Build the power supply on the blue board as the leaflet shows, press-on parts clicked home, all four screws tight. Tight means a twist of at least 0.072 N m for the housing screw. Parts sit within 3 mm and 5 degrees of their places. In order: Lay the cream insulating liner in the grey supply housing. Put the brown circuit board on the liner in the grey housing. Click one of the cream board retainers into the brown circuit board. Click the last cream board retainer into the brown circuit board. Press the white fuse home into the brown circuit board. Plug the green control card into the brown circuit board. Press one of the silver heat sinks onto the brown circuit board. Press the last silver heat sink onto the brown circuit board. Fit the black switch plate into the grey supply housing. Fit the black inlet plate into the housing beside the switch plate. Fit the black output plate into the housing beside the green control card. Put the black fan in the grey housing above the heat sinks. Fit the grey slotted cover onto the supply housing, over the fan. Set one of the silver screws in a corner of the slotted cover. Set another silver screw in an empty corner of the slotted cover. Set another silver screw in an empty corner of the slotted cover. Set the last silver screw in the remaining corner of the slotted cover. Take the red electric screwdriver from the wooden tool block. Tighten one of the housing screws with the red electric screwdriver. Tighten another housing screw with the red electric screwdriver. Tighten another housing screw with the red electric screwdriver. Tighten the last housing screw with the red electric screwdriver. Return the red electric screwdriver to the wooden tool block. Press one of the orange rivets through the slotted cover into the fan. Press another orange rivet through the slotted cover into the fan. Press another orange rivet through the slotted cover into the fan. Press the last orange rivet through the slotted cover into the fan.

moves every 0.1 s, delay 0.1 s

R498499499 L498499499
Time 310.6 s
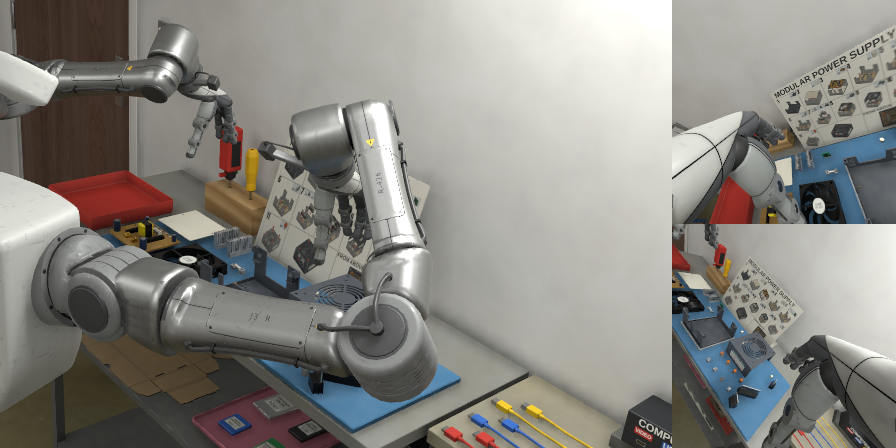C524 R511654567500600500548500588104t509490633i525612635m507613635r489613631e525641472 L451657677500600500452500412104t509510633i525388635m507387635r489387631e354633667

R498497499 L498497499
R499490499e500490500 L499491500e502492500
R499482500e500481500 L499482500e502484500
R498475499e500475500 L498475499e502478500
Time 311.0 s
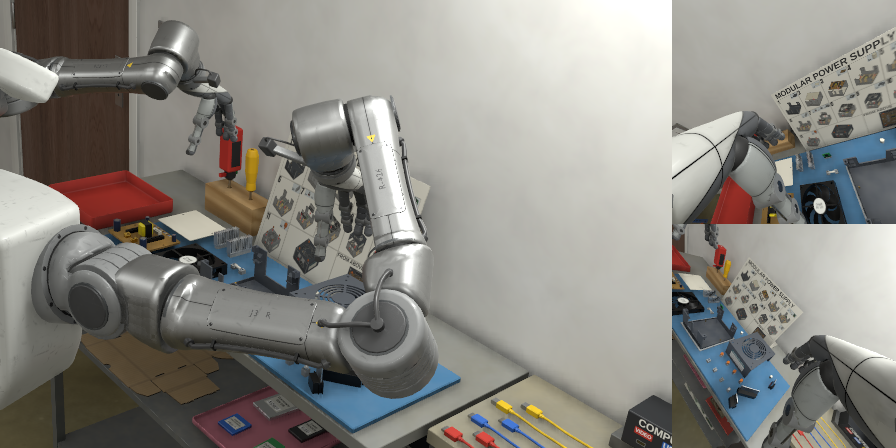C524 R511651567500600500548500588104t509490633i525612635m507613635r489613631e525640472 L451654677500600500452500412104t509510633i525388635m507387635r489387631e354632667

R498471499e500472501 L497472499e502476499
R498472499e500473501 L498472499e502476499
R498476500e500476501 L499476499e502478500
R499478500e500477500 L499478499e502479500
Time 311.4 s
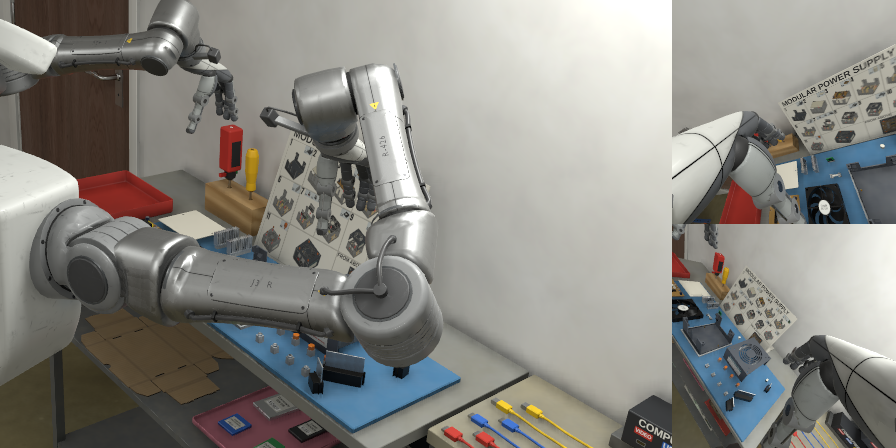C524 R511640567500600500548500588104t509490633i525612635m507613635r489613631e525629472 L451643677500600500452500412104t509510633i525388635m507387635r489387631e354622666

R499478499e500477500 L499478500e501479500
R498479499e500478499 L498479500e501479500
R498484499e500481499 L498484499e500483501
R498491499 L498492499
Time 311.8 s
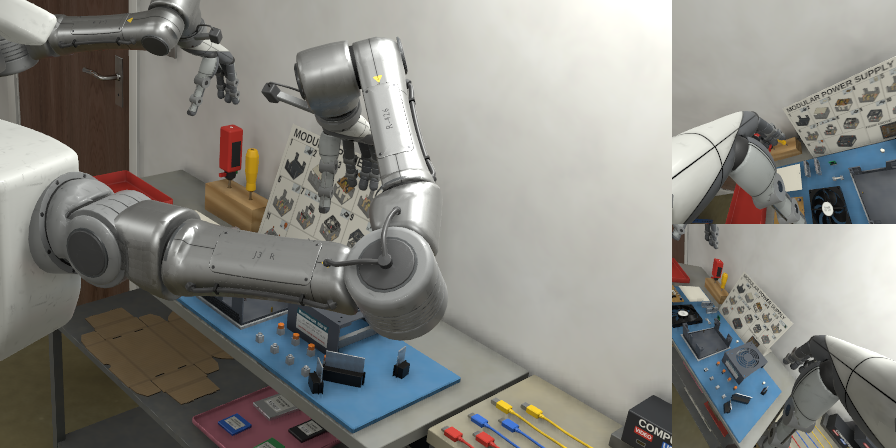C524 R511632567500600500548500588104t509490633i525612635m507613635r489613631e525620472 L451635677500600500452500412104t509510633i525388635m507387635r489387631e354613667

hold
hold
hold
hold
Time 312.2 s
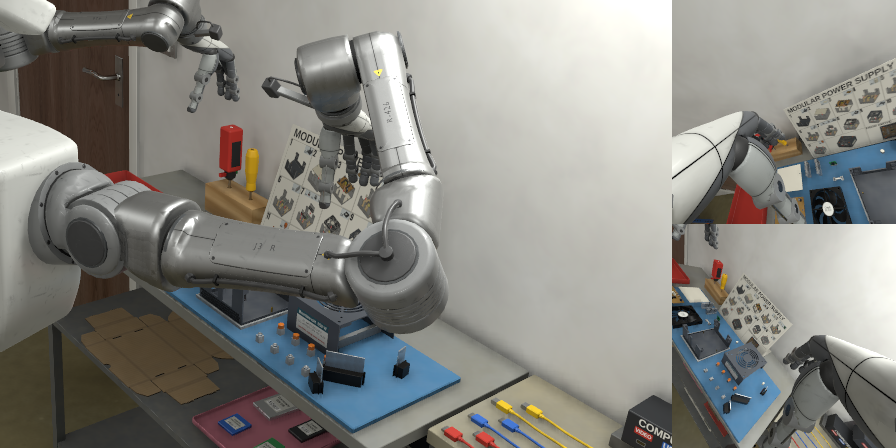C524 R511631567500600500548500588104t509490633i525612635m507613635r489613631e525618472 L451634677500600500452500412104t509510633i525388635m507387635r489387631e354611667

hold
B503505492
B508513477
R498499501 B515523459
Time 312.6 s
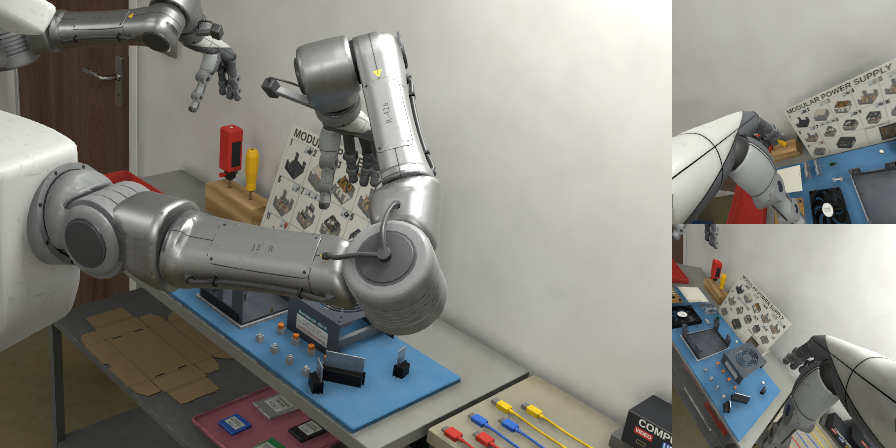C524 R511631566500600500549500587104t509490633i525612635m507613635r489613631e524618471 L453634676500600500451500413104t509510633i525388635m507387635r489387631e354611667

B520531445
B524537436
B525539432
B524537434
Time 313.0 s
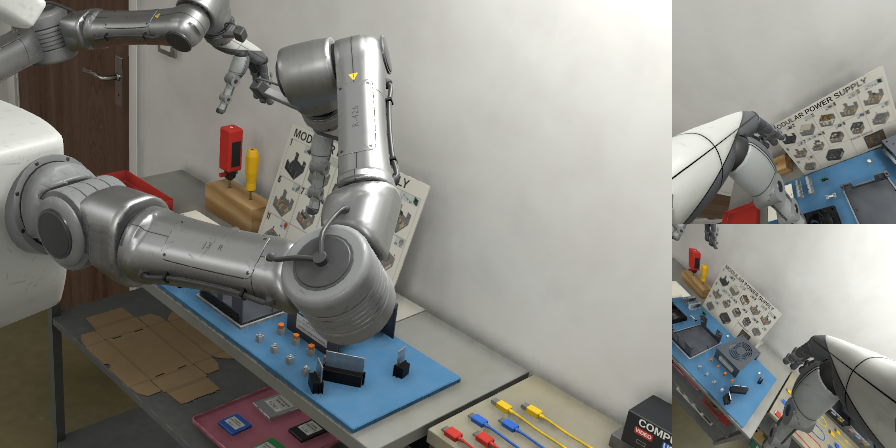C524 R509631559500600500563500578104t509490633i525612635m507613635r489613631e508617463 L469634677500600500437500422104t509510633i525388635m507387635r489387631e369611682

B521531443
B516524456
L499498498 B510515473
hold
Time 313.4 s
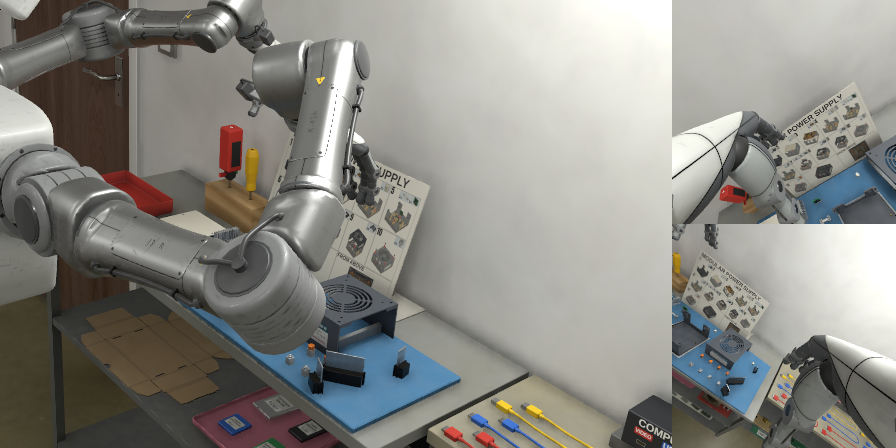C524 R506631552500600500574500568104t509490633i525612635m507613635r489613631e489619456 L485634674500600500426500432104t509510633i525388635m507387635r489387631e388610695

hold
hold
hold
hold
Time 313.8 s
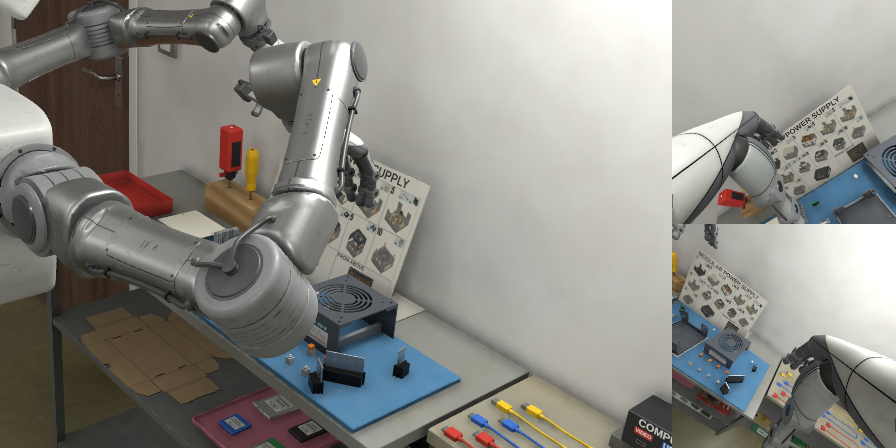C524 R506631550500600500574500567104t509490633i525612635m507613635r489613631e487619456 L485634673500600500426500433104t509510633i525388635m507387635r489387631e390610697

hold
hold
hold
hold
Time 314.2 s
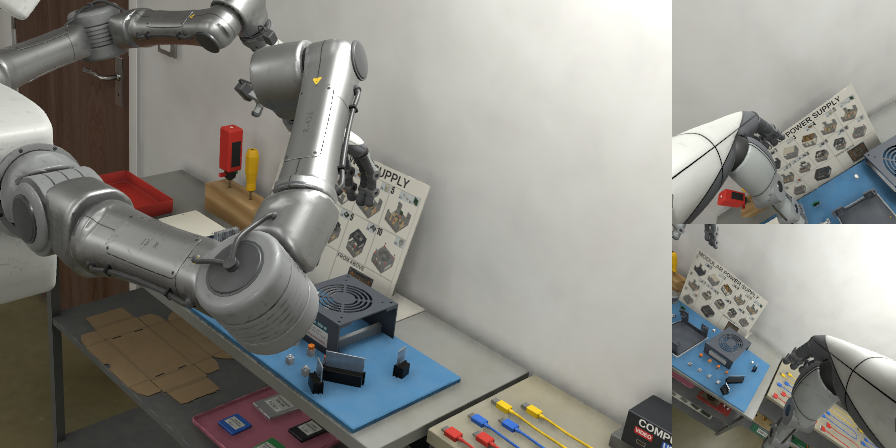C524 R506631551500600500574500567104t509490633i525612635m507613635r489613631e487618456 L485634674500600500426500433104t509510633i525388635m507387635r489387631e390610697

hold
hold
Lt501493502i501494498m500498500
Lt505468505i504482492m500485498r499493498
Lt510438500i508466479m500466490r495479492
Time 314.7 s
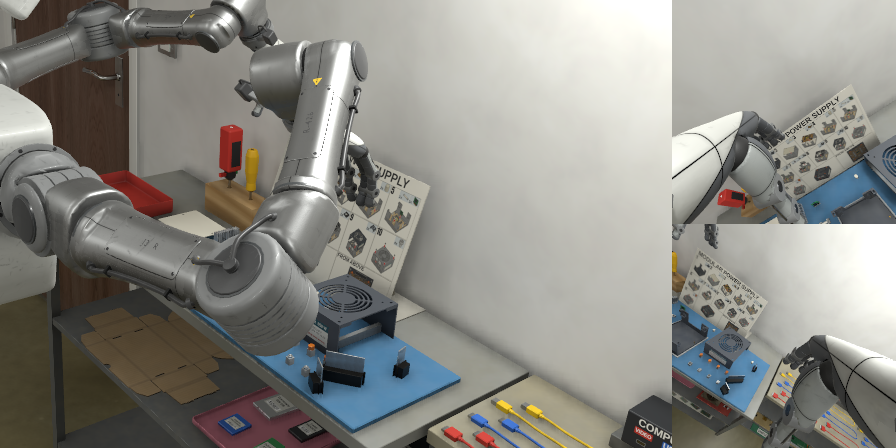C524 R506631551500600500574500567104t509490633i525612635m507613635r489613631e487618456 L485634674500600500426500433104t509509633i525386634m507387635r489387631e390610697

Lt515416484i510462470m500459483r491468485
Li508474476m499460472r489469480
Lr491476478
Li502496494r495485484
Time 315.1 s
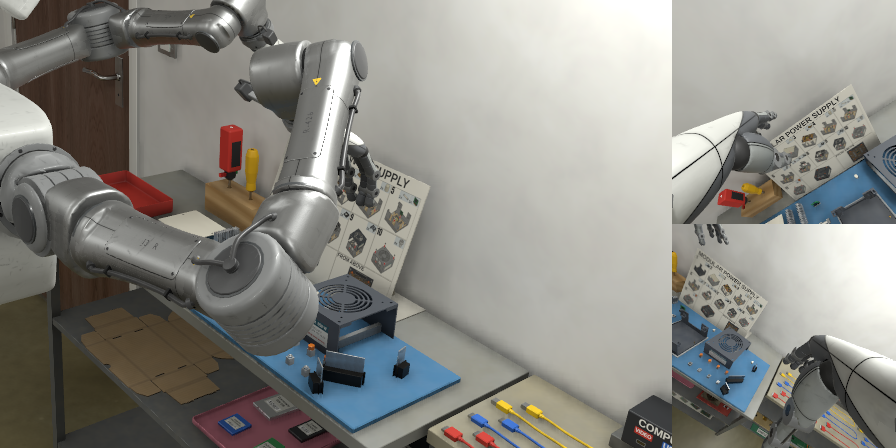C524 R506631551500600500574500567104t509490633i525612635m507613635r489613631e487618456 L485634674500600500426500433067t523428626i535346606m506342618r480355617e390610697

Lt502492494
Lt501494496
hold
Rt501507502i501506498m500502500
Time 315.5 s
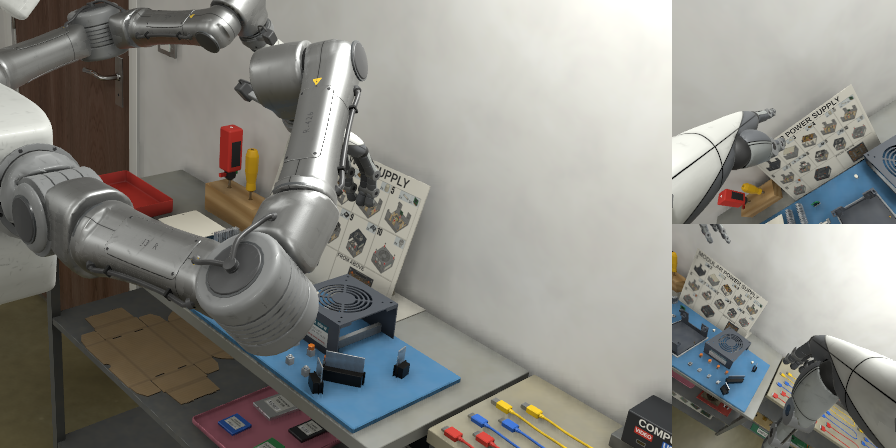C524 R506631551500600500574500567104t509490633i525612635m507613635r489613631e487618456 L485634674500600500426500433059t526413617i537345604m506331605r475340601e390610697

Rt505533505i504516493m500515498r499507498
Rt510562500i508531481m500534490r495523491
Rt515583484i510536473m500541482r491531485
Rt512563481i508530473m499536478r489533478
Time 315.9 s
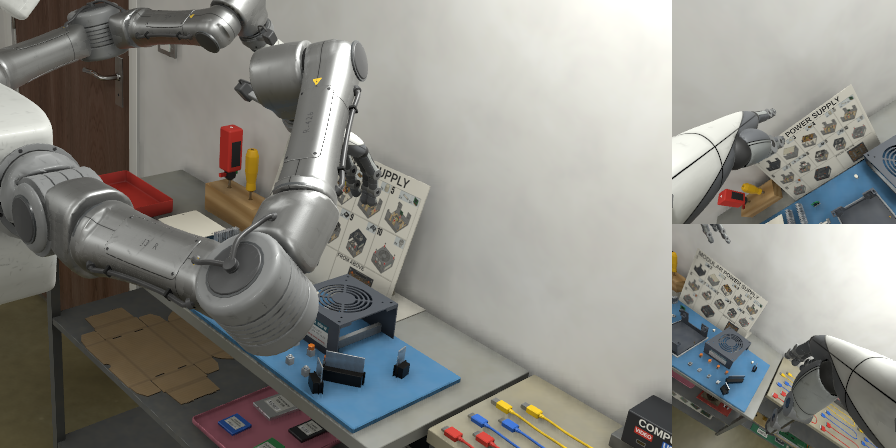C524 R506631551500600500574500567092t513520638i529628628m507629633r487622629e487618456 L485634674500600500426500433057t526412616i537345605m506331605r475340601e390610697

Rm499521482r492523480
Rm500512487r495514485
Rt502507496m500506493
Rt501506496
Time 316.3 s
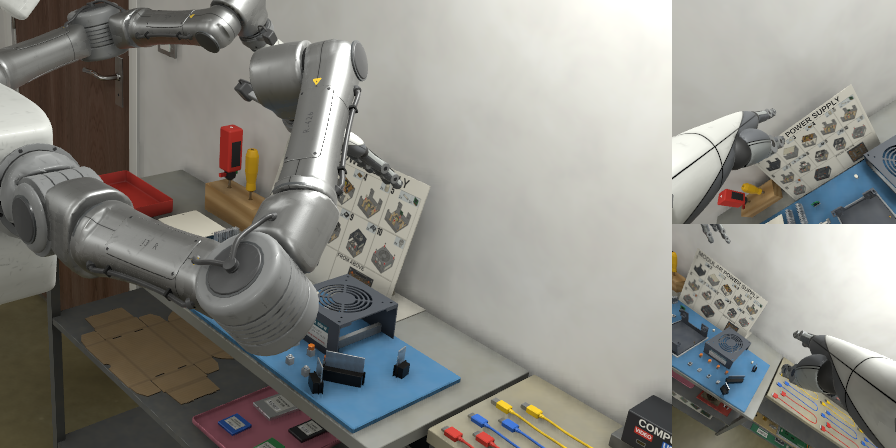C524 R506631551500600500574500567063t525583620i537657601m506666609r476657604e487618456 L485634674500600500426500433057t526412616i537345605m506331605r475340601e390610697

Rr500501499
Re504505503
Re509512508
Re512517511
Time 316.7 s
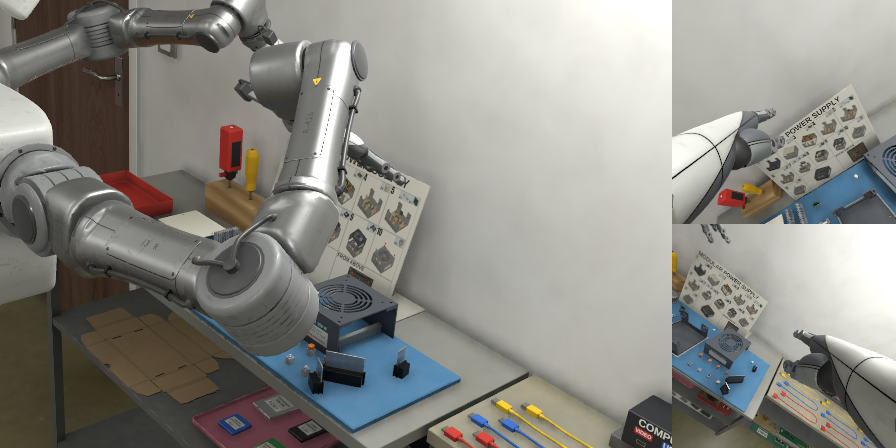C524 R506631551500600500574500567059t526588616i537658601m506670605r475660601e487619456 L485634674500600500426500433057t526412616i537345605m506331605r475340601e390610697

Re513518513
Re514520515
Re515521519
R497500502e514519518 L497501501499499500500
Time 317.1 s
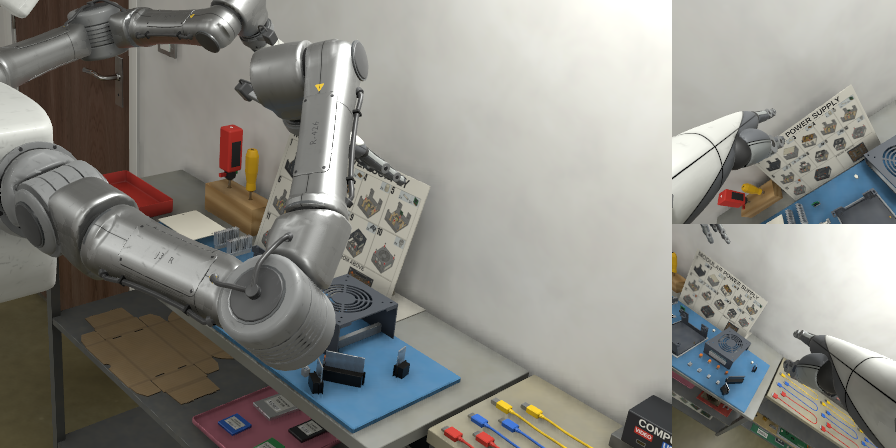C524 R506631551500600500574500567059t526589616i537658601m506670605r475660601e493627461 L486634674500600500426500433057t526412616i537345605m506331605r475340601e390610697

R491504518501503503500e507488510 L490506509495495499500e501503500
R484510537502507507500e503458507 L483514518491490497500e481514511
R479513545502509508500e507453515 L477518524488488496500e475519513
R478513545503510508500e518476531 L476519525488488496500e476522511
